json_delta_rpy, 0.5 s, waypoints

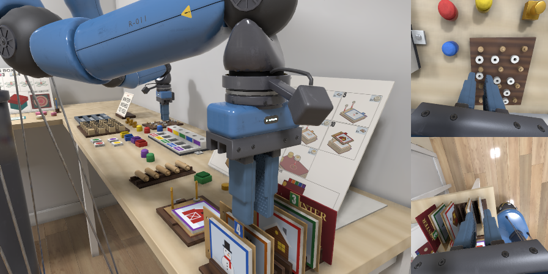R 627 -352 146, 0 0 -100, -75 -66 0, 19. L 203 634 46, 0 0 -100, -55 83 0, 18. Base. Camera 632 -674 317, -18 95 -26, 98 18 -2

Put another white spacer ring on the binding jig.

{"right": {"position": {"x": 0.1, "y": -0.2, "z": -0.1}}, "left": {"position": {"x": -1.0, "y": 0.6, "z": -24.0}}}
